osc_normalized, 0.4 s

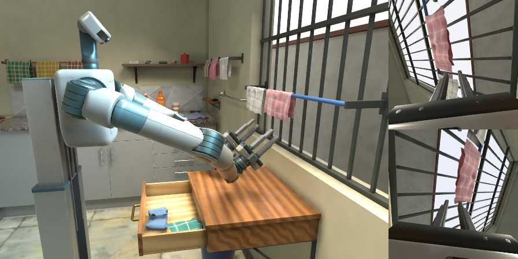R 818 -89 1094, 76 0 65, -65 1 76, 30. L 816 119 1101, 76 0 65, 65 0 -76, 30. Base. Camera 303 -1086 1372, 15 96 -23, 99 -16 -1

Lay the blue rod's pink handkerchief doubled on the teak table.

[0.028, 0.001, 0.029, 0.000, -0.043, 0.002, 0.53, 0.024, -0.001, 0.036, 0.000, -0.045, 0.000, 0.53, 0.000, 0.000, 0.000]
